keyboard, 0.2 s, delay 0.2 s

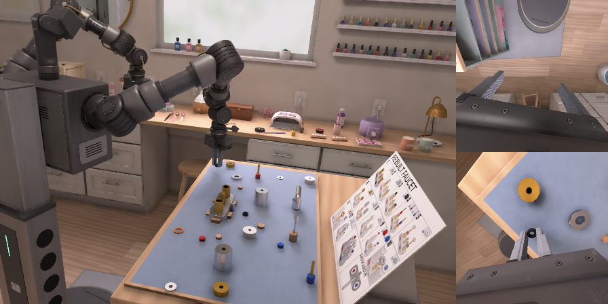R -10 574 1350, 0 100 0, 79 0 -61, 19. L -370 400 1531, 0 100 0, -90 0 45, 110. Base. Camera 619, 2 36 93, 100 -6 0

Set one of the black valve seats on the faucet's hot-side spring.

R> d6 r11 s44 x7
